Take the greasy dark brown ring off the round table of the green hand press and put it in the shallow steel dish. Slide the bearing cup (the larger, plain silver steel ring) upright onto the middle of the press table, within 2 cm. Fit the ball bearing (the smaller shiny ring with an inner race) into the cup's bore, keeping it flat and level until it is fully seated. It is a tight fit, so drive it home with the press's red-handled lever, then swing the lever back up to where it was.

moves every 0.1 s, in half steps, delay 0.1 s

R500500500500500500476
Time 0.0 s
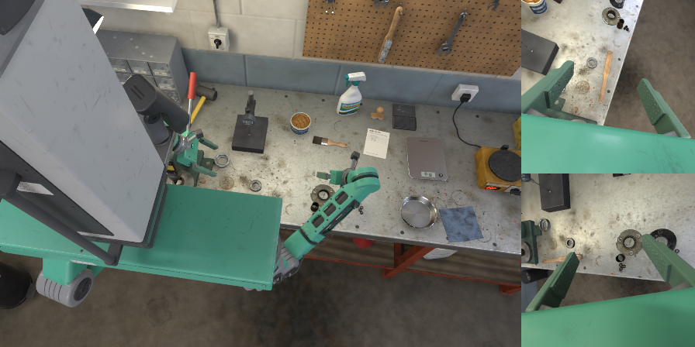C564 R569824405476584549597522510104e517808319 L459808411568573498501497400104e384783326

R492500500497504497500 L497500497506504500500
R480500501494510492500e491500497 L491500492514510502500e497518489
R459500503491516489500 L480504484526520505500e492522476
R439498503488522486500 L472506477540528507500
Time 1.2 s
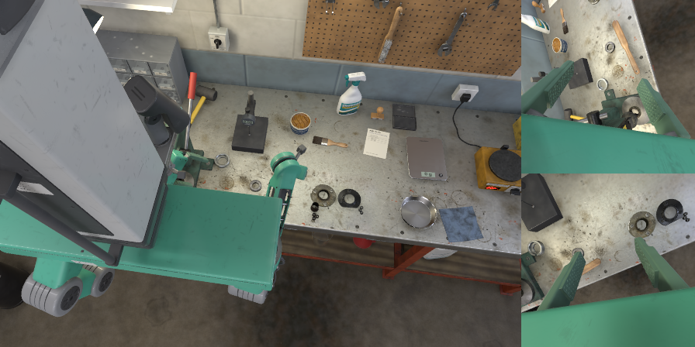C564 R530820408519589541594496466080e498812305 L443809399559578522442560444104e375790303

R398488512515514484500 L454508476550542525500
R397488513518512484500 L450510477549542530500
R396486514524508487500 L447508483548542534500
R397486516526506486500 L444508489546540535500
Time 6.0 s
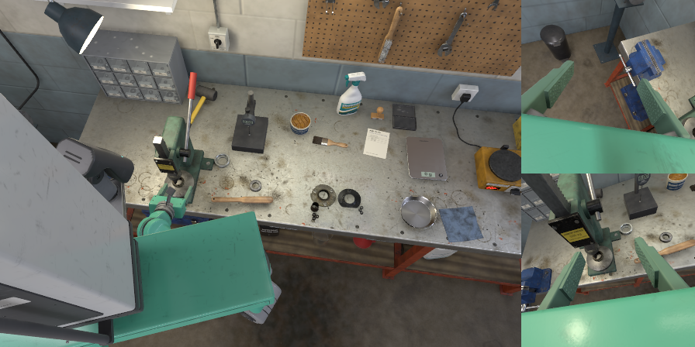C564 R428812388510553584599500488080e496812288 L318820347444567549566500575104e391802233

hold
hold
hold
R500502500 L500502500
R500510500e500510500 L500510500e500510500
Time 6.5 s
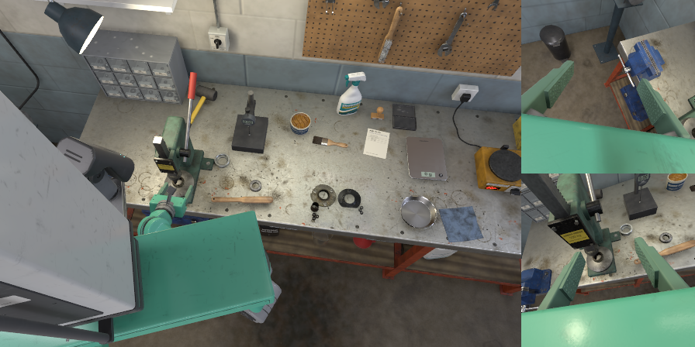C564 R428812388511553584599500488080e496812289 L318820348444567549566500575104e390802233

R500524500e500524500 L500522500e500524500
R500536500e500538500 L500536500e500538500
R500544500e500542500 L500546500e500542500
R500554500e504544498 L500556500e501542497
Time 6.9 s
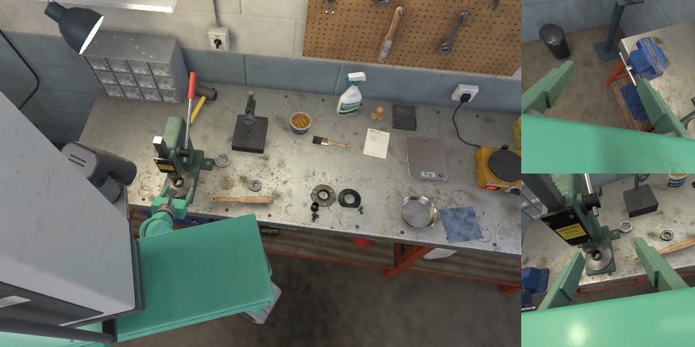C564 R428818388510553584599500488080e496816288 L318826348444567549566500575104e391806233

R500552500e504544498 L500552500e501544497
R500546500e500544500 L500544500e500544500
R500542500e500544500 L500540500e500544500
R500544500e500544500 L500542500e500544500
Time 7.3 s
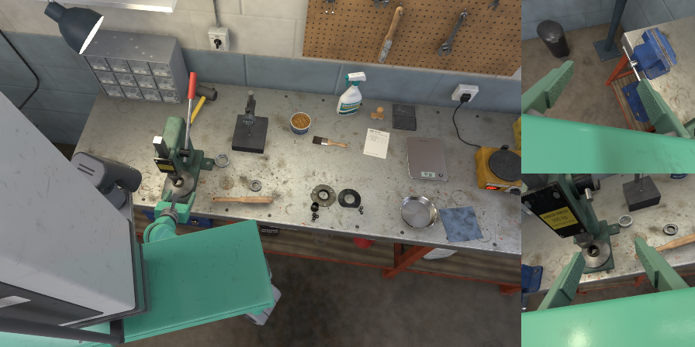C564 R428828388510553584599500488080e497825288 L318836348444567549566500575104e391815233

R500544500e500544500 L500544500e500544500
R500542500e500544500 L500544500e500544500
R500542500e500544500 L500544500e500544500
R500544500e500544500 L500544500e500544500
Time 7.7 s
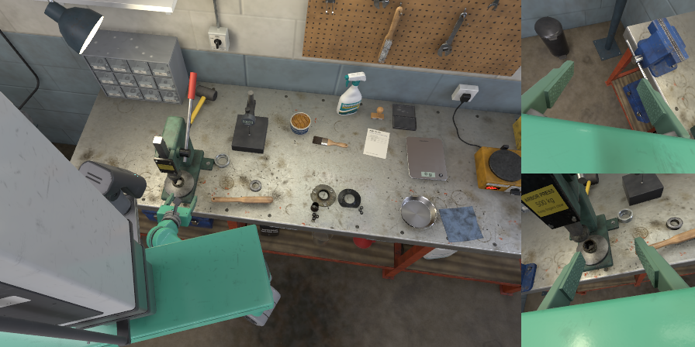C564 R428837388510553584599500488080e497834288 L318846348444567549566500575104e391824233

R500542500e500542500 L500540500e500542500
R500542500e500542500 L500540500e500542500
R500544500e500544500 L500544500e500544500
R500544500e500544500 L500544500e500544500
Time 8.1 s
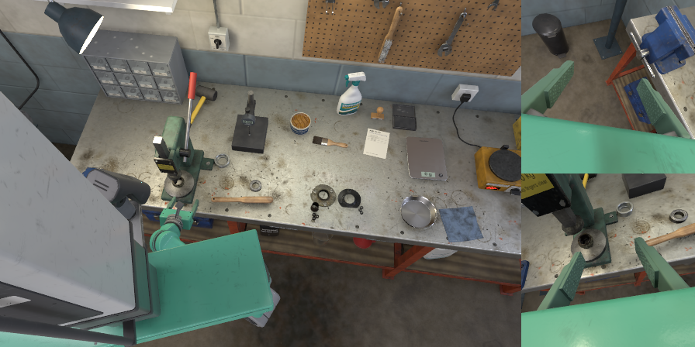C564 R428845388510553584599500488080e497843288 L318853348444567549566500575104e391833233

R500540500e498544501 L500542500e500544500
R500532500e496544502 L500532500e499544503
R500520500e496534502 L500520500e499534503
hold
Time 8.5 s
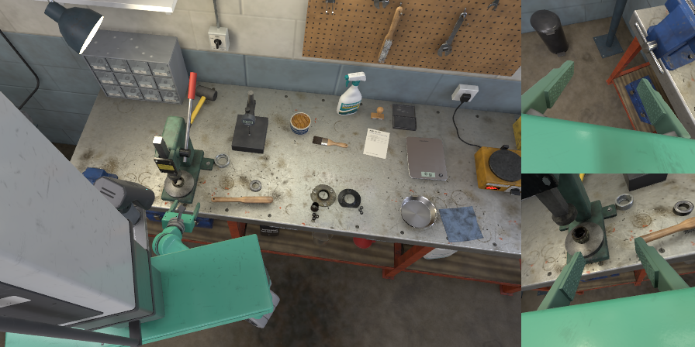C564 R428854388510553584599500488080e497852288 L318862348444567549566500575104e391842233

hold
hold
hold
hold
